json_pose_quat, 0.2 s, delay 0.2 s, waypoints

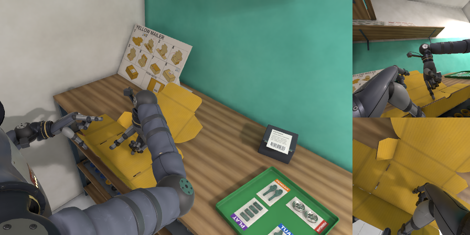R 404 138 875, -72 12 -69, 70 6 -72, 71, tips 15 -12 123, 16 103 125, 6 44 75, -10 41 67, -22 39 59. L 340 241 916, 66 -57 -48, -60 -1 -80, 74, tips 15 15 122, 15 -106 124, 6 -44 74, -10 -40 66, -21 -39 60. Base. Camera 133 -424 1501, 53 59 -61, 77 -64 6
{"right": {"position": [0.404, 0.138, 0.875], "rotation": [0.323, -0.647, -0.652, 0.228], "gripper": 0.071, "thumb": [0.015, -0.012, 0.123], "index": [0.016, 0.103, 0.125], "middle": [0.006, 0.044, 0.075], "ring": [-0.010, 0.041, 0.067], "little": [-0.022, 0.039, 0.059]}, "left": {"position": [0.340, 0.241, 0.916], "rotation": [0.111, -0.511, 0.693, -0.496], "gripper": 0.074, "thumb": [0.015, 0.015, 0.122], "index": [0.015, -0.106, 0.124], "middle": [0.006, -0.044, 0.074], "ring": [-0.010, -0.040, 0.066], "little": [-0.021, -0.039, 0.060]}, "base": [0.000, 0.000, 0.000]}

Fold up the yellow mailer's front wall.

{"right": {"position": [0.406, 0.138, 0.862], "rotation": [0.331, -0.644, -0.646, 0.241], "gripper": 0.084, "index": [0.020, 0.134, 0.107], "ring": [-0.010, 0.041, 0.066], "little": [-0.021, 0.039, 0.059]}, "left": {"position": [0.381, 0.248, 0.916], "rotation": [0.012, -0.600, 0.680, -0.421], "gripper": 0.057, "thumb": [0.015, 0.007, 0.124], "index": [0.016, -0.106, 0.124], "ring": [-0.010, -0.040, 0.065], "little": [-0.021, -0.039, 0.059]}}
